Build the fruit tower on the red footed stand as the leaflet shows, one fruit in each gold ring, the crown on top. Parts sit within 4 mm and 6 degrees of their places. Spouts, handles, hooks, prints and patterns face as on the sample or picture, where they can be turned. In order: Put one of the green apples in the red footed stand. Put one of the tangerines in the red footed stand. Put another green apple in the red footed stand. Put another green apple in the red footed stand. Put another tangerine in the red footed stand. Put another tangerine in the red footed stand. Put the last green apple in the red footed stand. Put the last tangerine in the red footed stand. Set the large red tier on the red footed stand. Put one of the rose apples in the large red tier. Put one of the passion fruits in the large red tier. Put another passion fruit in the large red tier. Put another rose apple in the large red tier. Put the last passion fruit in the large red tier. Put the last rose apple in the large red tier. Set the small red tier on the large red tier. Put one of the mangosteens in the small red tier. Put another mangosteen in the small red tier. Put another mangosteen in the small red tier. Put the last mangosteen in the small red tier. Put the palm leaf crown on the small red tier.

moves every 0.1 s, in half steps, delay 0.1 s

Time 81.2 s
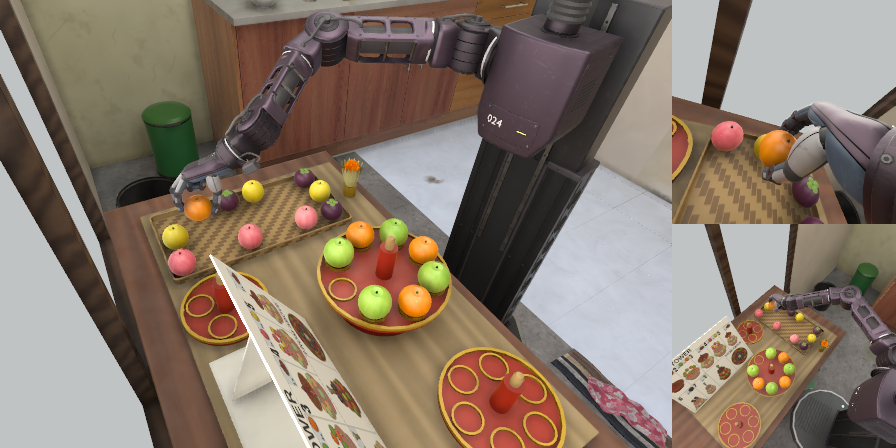C542 R444635406482595476403478487047t513507605i520566605m505566605r492534550l482534545e500574478

R601472440502480498500
R602474442502480500500
R602476442500482500500
R600474443500480500500e503482477
R600476443500480498500r500501499e505480466
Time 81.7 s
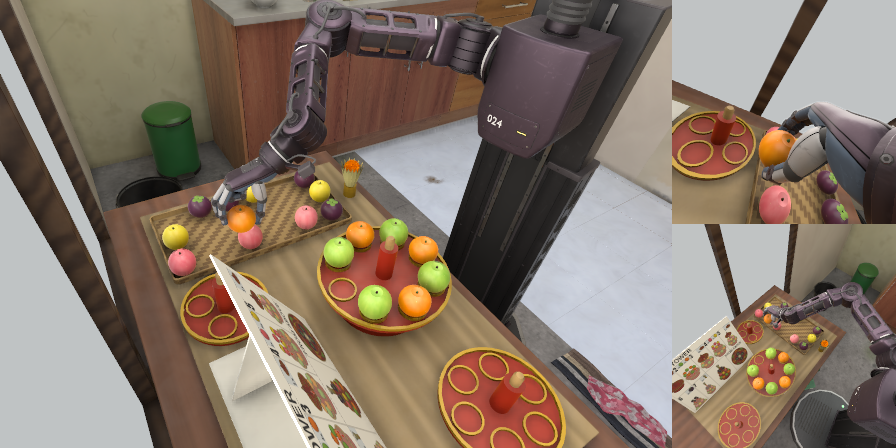C542 R466629393486595474406478473047t513507605i520566605m505567605r491534549l482535544e501570475

R600478443500480498500e506478464
R602480442500482500500
R604482442500482500500
R604486442500484500500
R604490442500484500500e516492437
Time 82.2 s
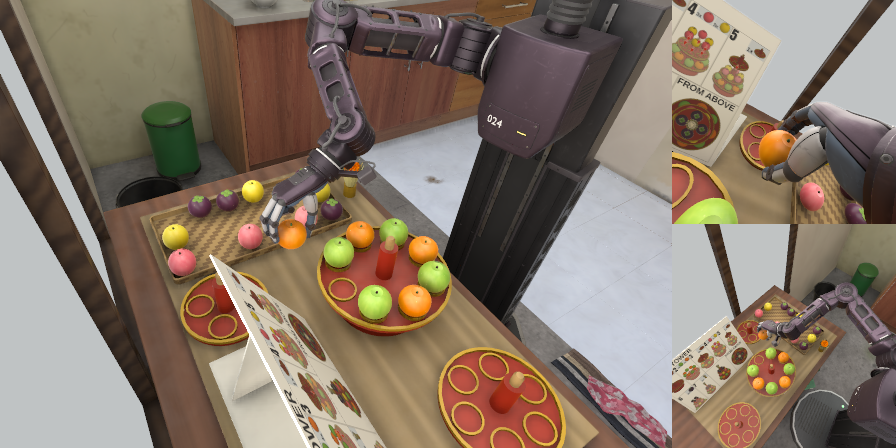C542 R490624379490595472411479459047t513507605i520566605m505567605r492535548l482535544e502566465

R602502442500486500500e519496432
R594518446500488500500e523508429
R573538459500492498500
R538552479
R513546495500498500500
